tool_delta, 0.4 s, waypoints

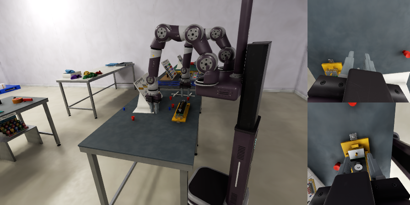R 246 470 1322, 0 100 -1, 95 0 -31, 44. L -26 446 981, 0 100 0, -84 0 54, 27. Base. Camera 569, -3 36 93, 100 7 0

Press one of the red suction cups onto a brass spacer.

R636511537500501500500 L499500500500500500500 B500500500
